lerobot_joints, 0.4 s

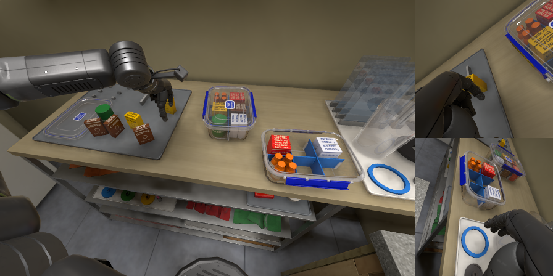R joints 98 71 -75 64 120 -98 -75, 459 -479 1021, 0 1 -100, 26 97 1, 96, tips 15 -12 123, 21 106 124, 4 106 125, -13 107 122, -28 104 102. L joints 125 65 -115 117 68 -72 70, 491 311 984, -1 -1 -100, -97 -26 1, 42, tips 15 -7 124, 15 -86 126, 6 -43 74, -10 -40 66, -22 -39 60. Torso joints 247. Base. Head 19 43. Camera 110 27 1335, 63 24 -74, 33 -94 -3
{"right_j1.pos": 97.6, "right_j2.pos": 70.6, "right_j3.pos": -75.4, "right_j4.pos": 63.7, "right_j5.pos": 120.4, "right_j6.pos": -98.5, "right_j7.pos": -74.6, "right_grip.pos": 100, "right_thumb_x.pos": 15.0, "right_thumb_y.pos": -12.1, "right_thumb_z.pos": 123.1, "right_index_x.pos": 21.1, "right_index_y.pos": 105.7, "right_index_z.pos": 124.2, "right_middle_x.pos": 4.0, "right_middle_y.pos": 106.3, "right_middle_z.pos": 125.3, "right_ring_x.pos": -12.5, "right_ring_y.pos": 106.7, "right_ring_z.pos": 121.6, "right_little_x.pos": -28.1, "right_little_y.pos": 104.4, "right_little_z.pos": 102.2, "left_j1.pos": 124.6, "left_j2.pos": 65.3, "left_j3.pos": -115.1, "left_j4.pos": 116.6, "left_j5.pos": 67.8, "left_j6.pos": -71.7, "left_j7.pos": 70.1, "left_grip.pos": 44, "left_thumb_x.pos": 15.1, "left_thumb_y.pos": -7.3, "left_thumb_z.pos": 124.1, "left_index_x.pos": 15.5, "left_index_y.pos": -85.9, "left_index_z.pos": 125.6, "left_middle_x.pos": 6.3, "left_middle_y.pos": -43.3, "left_middle_z.pos": 74.3, "left_ring_x.pos": -9.8, "left_ring_y.pos": -39.9, "left_ring_z.pos": 66.1, "left_little_x.pos": -21.5, "left_little_y.pos": -38.9, "left_little_z.pos": 59.6, "t1.pos": 247.1, "forward.pos": 0.0, "left.pos": 0.0, "turn_left.pos": 0.0, "pan.pos": 19.5, "tilt.pos": 43.0}

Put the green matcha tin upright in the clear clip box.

{"right_j1.pos": 97.4, "right_j2.pos": 70.6, "right_j3.pos": -75.4, "right_j4.pos": 63.7, "right_j5.pos": 120.4, "right_j6.pos": -98.3, "right_j7.pos": -74.6, "right_grip.pos": 100, "right_thumb_x.pos": 14.9, "right_thumb_y.pos": -12.0, "right_thumb_z.pos": 123.1, "right_index_x.pos": 21.1, "right_index_y.pos": 105.6, "right_index_z.pos": 124.3, "right_middle_x.pos": 3.9, "right_middle_y.pos": 106.3, "right_middle_z.pos": 125.3, "right_ring_x.pos": -12.6, "right_ring_y.pos": 106.7, "right_ring_z.pos": 121.6, "right_little_x.pos": -28.2, "right_little_y.pos": 104.3, "right_little_z.pos": 102.2, "left_j1.pos": 124.7, "left_j2.pos": 72.2, "left_j3.pos": -116.1, "left_j4.pos": 107.7, "left_j5.pos": 63.5, "left_j6.pos": -82.1, "left_j7.pos": 79.0, "left_grip.pos": 44, "left_thumb_x.pos": 14.9, "left_thumb_y.pos": -7.3, "left_thumb_z.pos": 124.1, "left_index_x.pos": 15.7, "left_index_y.pos": -85.6, "left_index_z.pos": 125.6, "left_middle_x.pos": 6.3, "left_middle_y.pos": -43.8, "left_middle_z.pos": 74.3, "left_ring_x.pos": -9.8, "left_ring_y.pos": -40.1, "left_ring_z.pos": 65.6, "left_little_x.pos": -21.3, "left_little_y.pos": -38.9, "left_little_z.pos": 59.6, "t1.pos": 248.2, "forward.pos": 0.1, "left.pos": 0.2, "turn_left.pos": 0.0, "pan.pos": 19.5, "tilt.pos": 43.0}
